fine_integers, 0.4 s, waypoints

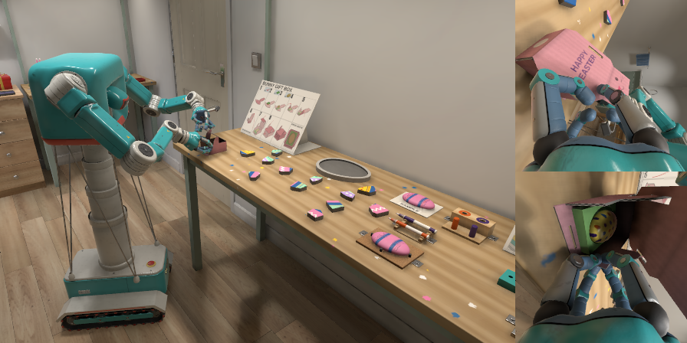R 494 -3 37, 78 36 -51, 63 -48 61, 0, tips 0 -7 122, 8 0 123, 0 7 123, -8 0 123. L 480 69 108, 23 -89 -39, 59 -19 78, 6, tips 0 0 124, 19 0 91, 0 -20 91, -19 0 90. Base. Camera 514 -1501 615, 12 90 -42, 99 -13 1
49367,-258,3696,21146,14915,14457,36,0,-677,12196,773,0,12306,0,699,12311,-803,0,12281,47975,6870,10848,18215,7797,-1971,635,0,20,12391,1936,0,9060,0,-1956,9097,-1919,0,9050,0,0,0

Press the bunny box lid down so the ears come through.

49367,-208,3742,21129,14910,14477,0,0,370,11557,-1142,0,11161,100,-1102,11193,798,0,11350,47585,6761,10162,18643,7919,-1645,635,0,-49,12305,1947,0,9053,0,-1963,9089,-1963,0,9121,-5,0,2
